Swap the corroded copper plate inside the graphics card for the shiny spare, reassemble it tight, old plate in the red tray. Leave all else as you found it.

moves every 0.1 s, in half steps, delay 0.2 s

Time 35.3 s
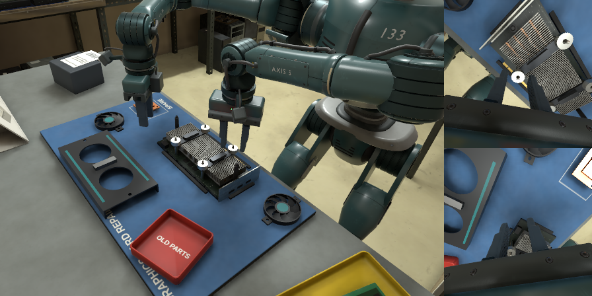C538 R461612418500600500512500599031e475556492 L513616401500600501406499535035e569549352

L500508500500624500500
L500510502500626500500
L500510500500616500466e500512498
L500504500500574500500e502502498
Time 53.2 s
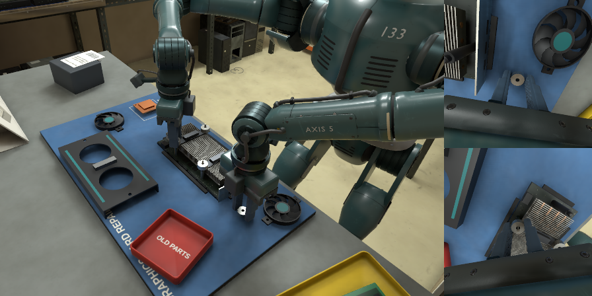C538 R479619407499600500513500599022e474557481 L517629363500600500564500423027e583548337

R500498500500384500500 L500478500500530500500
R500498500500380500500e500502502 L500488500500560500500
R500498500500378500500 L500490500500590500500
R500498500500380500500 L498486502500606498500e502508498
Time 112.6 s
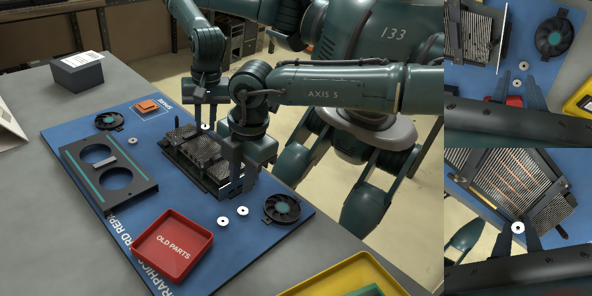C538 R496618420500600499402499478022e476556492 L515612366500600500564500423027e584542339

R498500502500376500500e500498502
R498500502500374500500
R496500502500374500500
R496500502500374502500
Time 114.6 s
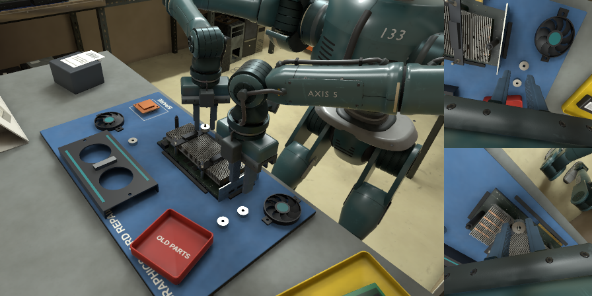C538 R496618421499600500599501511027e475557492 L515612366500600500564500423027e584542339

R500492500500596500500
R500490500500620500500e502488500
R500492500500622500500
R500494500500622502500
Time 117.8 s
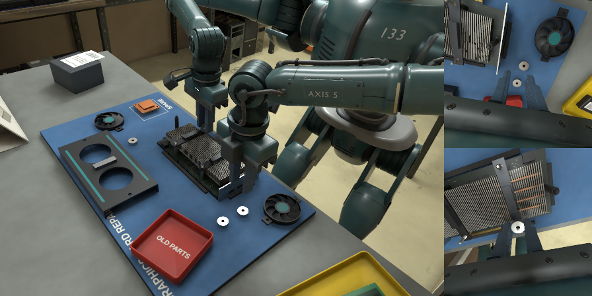C538 R496618420499600500430500571022e476554492 L515612366500600500564500423027e584542339

R500500502500372498500
R498500502500374498500
R498500502500374500500e500502504
R498500502500374500500
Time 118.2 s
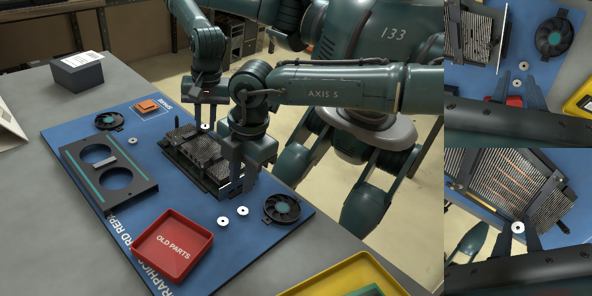C538 R496618420499600500401499489022e476555492 L515612366500600500564500423027e584542339

R498500502502374500500
R498500502500376500500e500500502
R498500502500374500500
R498500502500374500500
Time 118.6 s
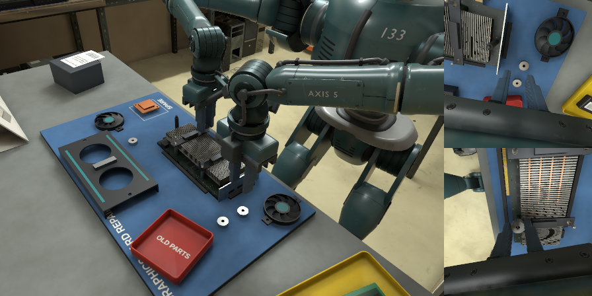C538 R496618420499600499437499422022e476556492 L515612366500600500564500423027e584542339

R498500502500376500500e500502502
R498500502500376500500
R498500502500374500500
R498500500500376500500e500498500
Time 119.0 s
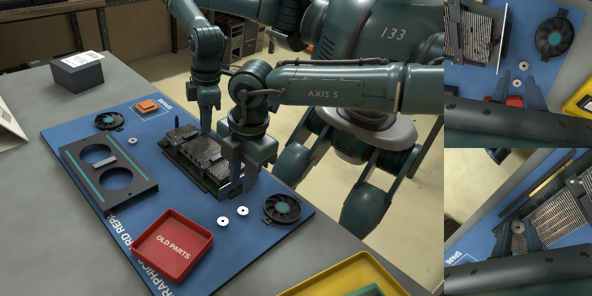C538 R496618421500600499533500406022e476556492 L515612366500600500564500423027e584542339

R498500500500374500500
R498500500500374500500
R498498500500384500500e500500498
R500494500500426500500
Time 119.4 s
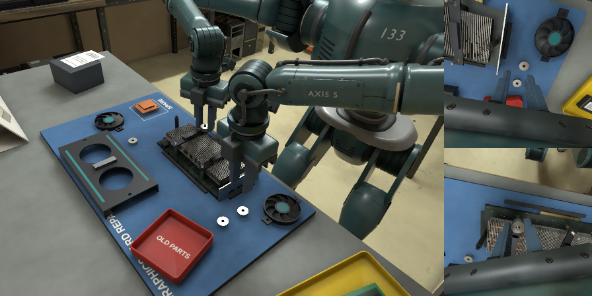C538 R496618421500600500595500468022e476556492 L515612366500600500564500423027e584542339

R500490500
R500492500
hold
hold
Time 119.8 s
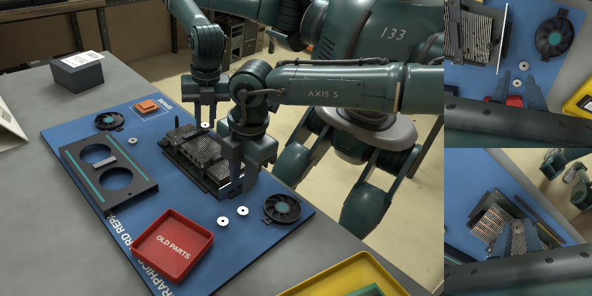C538 R496617421500600500599500511022e476556492 L515612366500600500564500423027e584542339

hold
R500494500 L496496508
R500488500 L492490520
R500480500 L484484540
R498474502500502500500 L479482560
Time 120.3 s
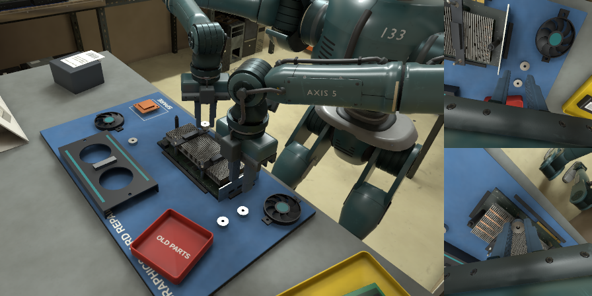C538 R496616421500600500599500511022e476556492 L514611367500600500564500423027e584542339

R492466510500516500500 L471484578
R482464522500532500500 L467492586e453494554
R460472546500548500500 L469506582e455500554
R443486569500556500500 L475516566e462508544
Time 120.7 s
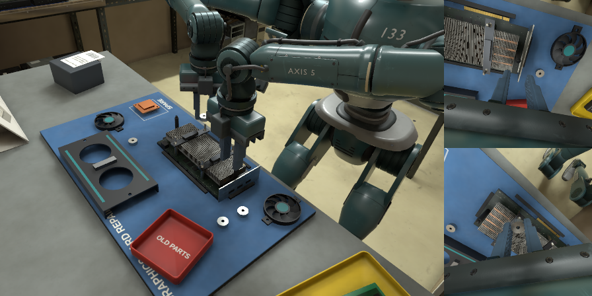C538 R496611421500600500600500506022e476554494 L510608378500600500564500423027e577541345

R435512577500562500500 L482520546
R437540573500562500500 L490518528
R451558557502562500500 L496510510
R464560540502560500500
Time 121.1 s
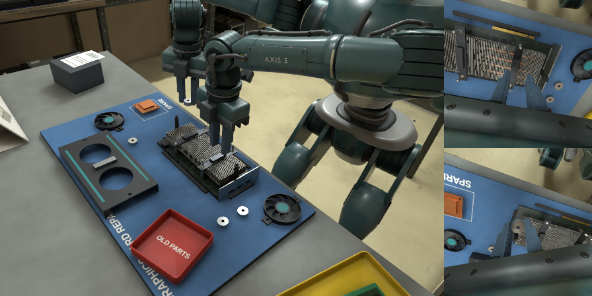C538 R485608434500600500595500468022e480556509 L505610393500600500564500423027e569542355

R480548524500552500500
R490532514500542500500 L500500500
R496516504500524500500
hold
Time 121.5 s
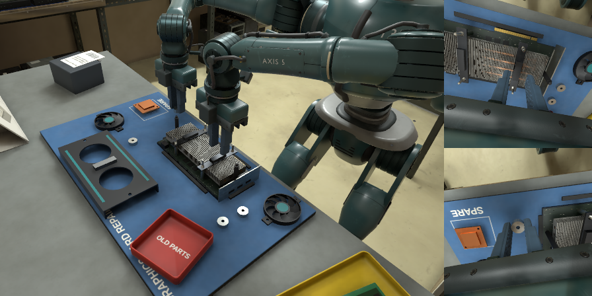C538 R477621444500600500570500428022e485561518 L504612394500600500564500423027e568543356

hold
hold
R500506500 L498508500
R500516500 L498516500500498502500
R500524500 L498524500
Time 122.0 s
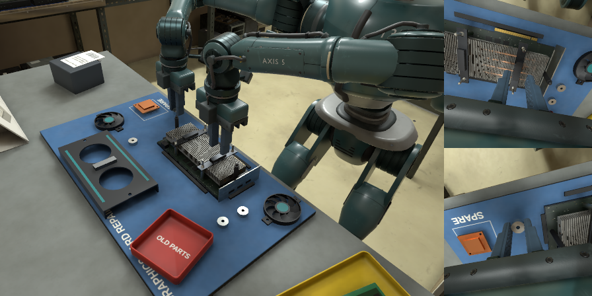C538 R476622444500600500564500424022e485562518 L504612394500600500564500423027e568543356

R502528500 L500528500
R500526500 L500526500
R500520500 L500520500
R500510498 L500512500
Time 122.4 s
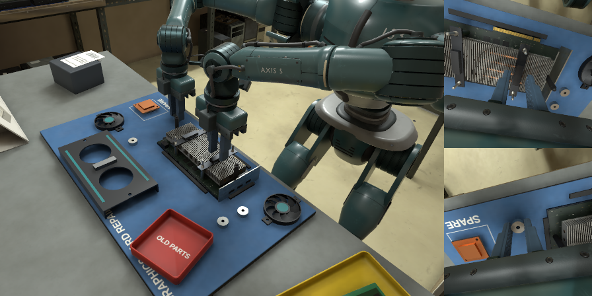C538 R477626444500600500565500424022e485563518 L504616394499600500564501423027e568545356

R500504500500500502500
Re500492498 Le500500500
R500502500500500500510 L500500500500500500473
R500502500500500500505
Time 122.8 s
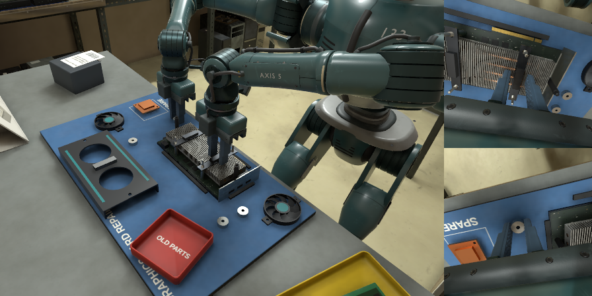C538 R477629444500600500565500424022e484563518 L504619395499600500564501423027e567547356

hold
hold
hold
hold
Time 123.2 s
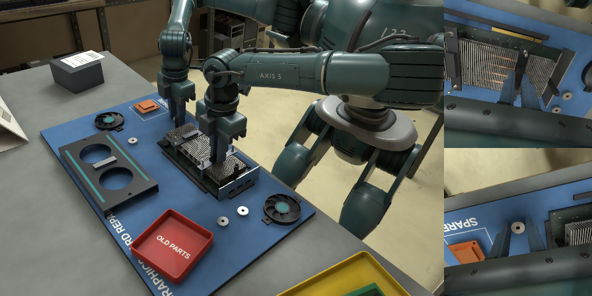C538 R477629444500600500565500424027e484562518 L504619395499600500564501423011e567547356

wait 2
R500486500 L500490500
R500472500 L500480500
R502458498 L500468500
R504448492 L500460496e506476502
R510430472 L506456474e514474490
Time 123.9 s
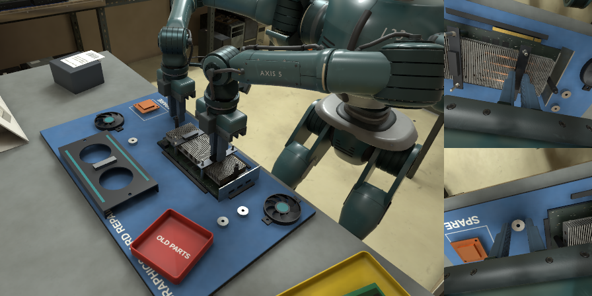C538 R477626444500600500565500424027e485562518 L504617394499600500564501423011e568546356

R519418446 L511462446500500498500e528480472
R531434416 L519474412e542490452
R539464400 L525488390e547498444
R539496400 L527504380e551506441
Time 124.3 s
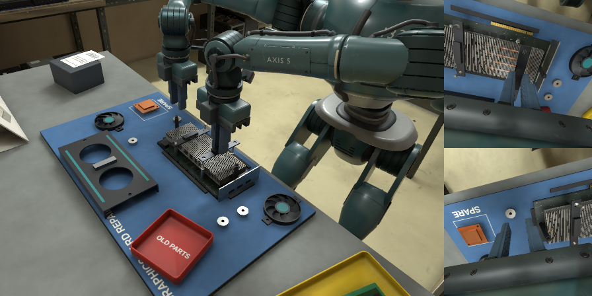C538 R478615440499600500565500424027e482558513 L505610391499600500564501423011e571541353

R533516414500500500500 L527516382e547514448
R523524440 L525528382e544520454
R514520464 L523536386500502500500
R506512486 L521546402
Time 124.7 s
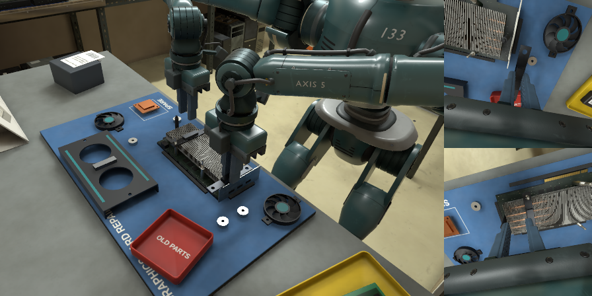C538 R486609418500600500565501424027e476553492 L510609365499600501564501423011e581542341

L519548420
L513538448498500498500
L506526470
L502514488
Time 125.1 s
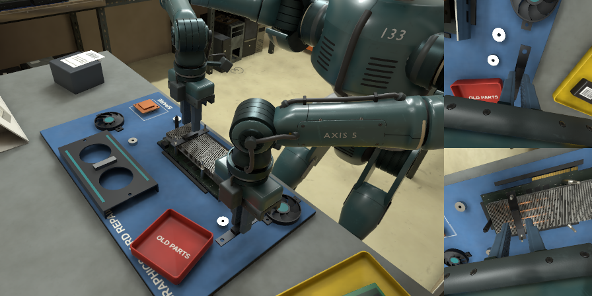C538 R488612413500600500565500424027e475553487 L514618344500600501564501423011e588549333

hold
R500500500
hold
hold
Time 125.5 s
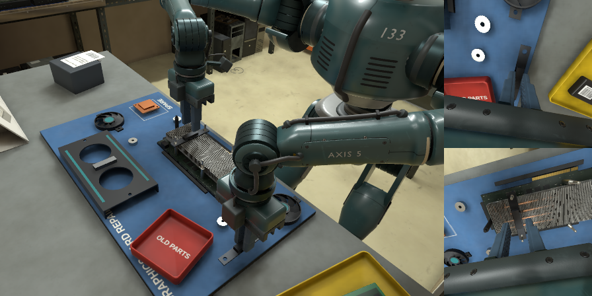C538 R488612414500600500565500424027e475553487 L515621339500600500564500423011e589551333

hold
R498508500 L500506500
R496516500500498500500 L500514500
R498524500 L500524500
R500530500 L500528500e496506502
R500528500 L500526500
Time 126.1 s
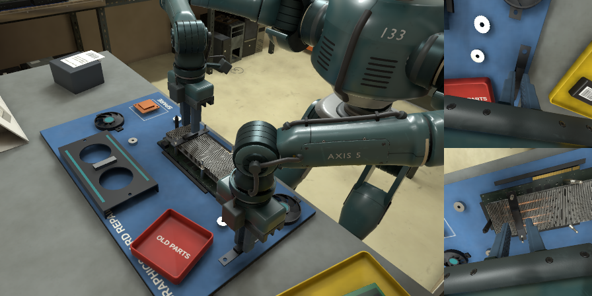C538 R488614413500600500565500424027e475554487 L515623340500600500564500423011e589552333

R500520500 L500518500
hold
L500504498
hold
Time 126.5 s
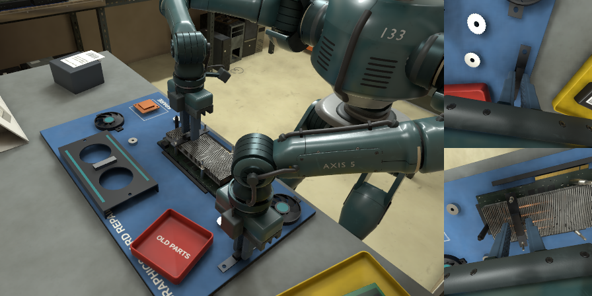C538 R488619414500600500565500424027e475556487 L515628340500600500564500423011e588553333

R500500500500500500473 L500504498500500500510
L500504500500500500508
hold
hold
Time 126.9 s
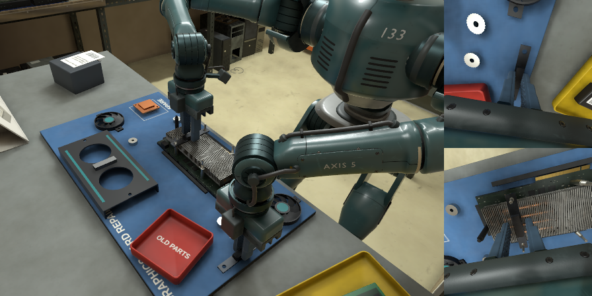C538 R488619414500600500565500424024e475556487 L515628340499600500564500423015e588554333

hold
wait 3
R500490500 L500488500
R500480500 L500474500500502500540
R500468500 L500460502500514500540
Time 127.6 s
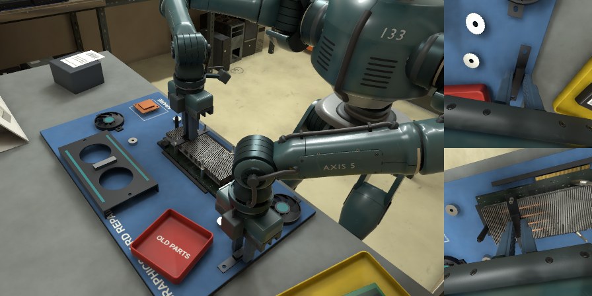C538 R488619414500600500565500424011e475556487 L515628340500600500564500423019e588554333

R496458504 L496454510500530500540
R482454518 L488446536500546500540
R464460538 L481440562502556500540
R443476565 L473448584500558500539e470474528
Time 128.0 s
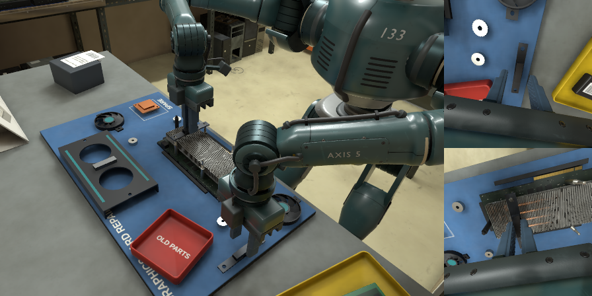C538 R487613414499600500565500424011e475554488 L515621340500600500555500417041e589551333

R427496581 L469466598500558500500e458482536
R423520587500502500500 L467482604500558500500e452490542
R425536585 L465492606500560500500e450498547
R437548571 L467498604500558500500e449502551
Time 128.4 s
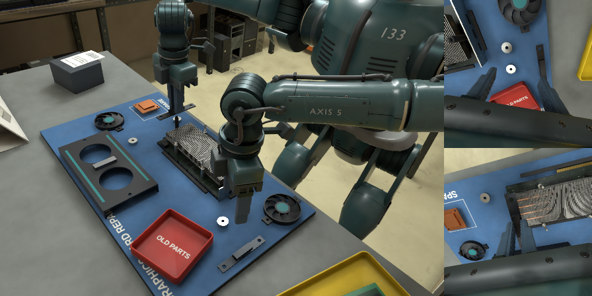C538 R477608426500600500565500424011e478555501 L510611357499600500517500401077e583546338

R451554555 L467502604500558500500e449508555
R468546534 L467506604502558500500e449512559
R482530518 L467508604502558500500e451512565
R492514508 L469508596500558500500
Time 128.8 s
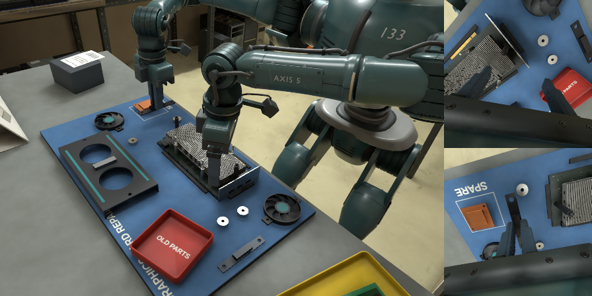C538 R463618441500600500565500424011e482560514 L503610380499600500473500404089e572546349

L475506580500556502500
L483504556500550502500
L488502536500540500500
R500500498 L494500516500522500500
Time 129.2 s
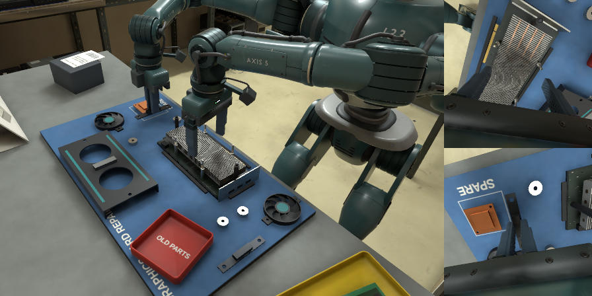C538 R461622444499600500565500424011e483561515 L497611400500600500436500423089e563549362

L498500504
hold
hold
R500506500 L502508500
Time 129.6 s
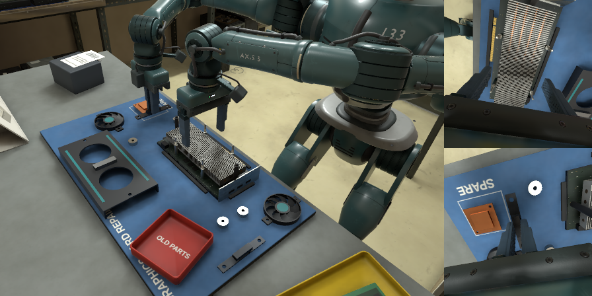C538 R461622444499600500565500424011e483561515 L496612405500600500422500437089e561551366

R500514500500502498500 L502516500
R500524500 L502526498
R500528500500500500500 L500534500
R500526500 L500538500
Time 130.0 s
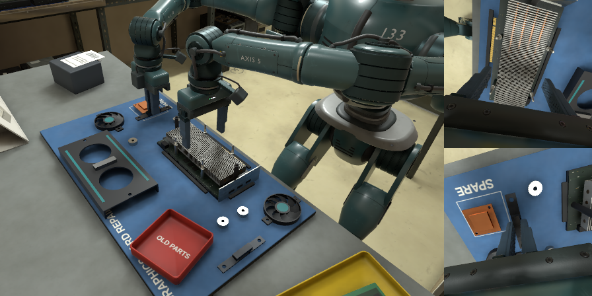C538 R461623444500600500564500424011e483561515 L496613405499600500423500437089e561552366

R500520500 L500538500
L500530500e500510500
L500520502e500502502
R500500500 L500508500
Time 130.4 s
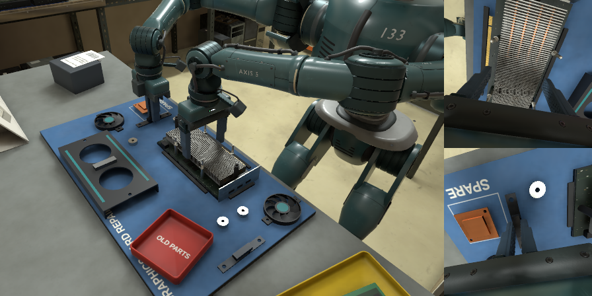C538 R461629444500600500565500424011e483562514 L496621404499600500423500436089e561556365

hold
L500500500
R500500500500500500510 L500500500502500500460
R500500500500500500508 L500500500502500500460
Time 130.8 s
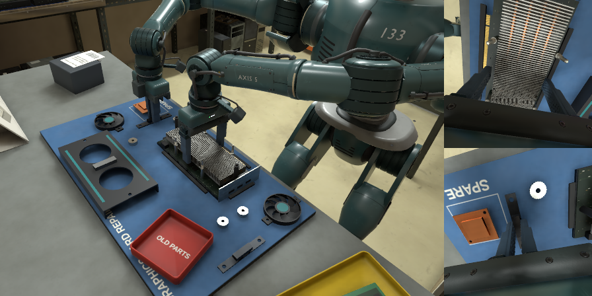C538 R461629444500600500564500424011e483563514 L496624405499600500423500437089e560556366

L500500500500498500460
L500500500500500500460
L500500500500500500490
L500500500500500500490
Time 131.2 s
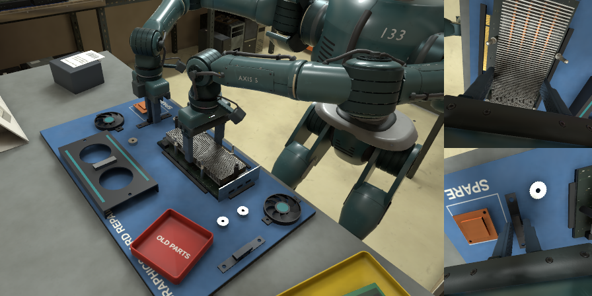C538 R461629444500600500564500424019e483563514 L496624404499600501423500436076e560556365

L500500500500500500490
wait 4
R500488500 L500482500
R500476500500500500540 L500462500
R502462498500500500540 L500436500
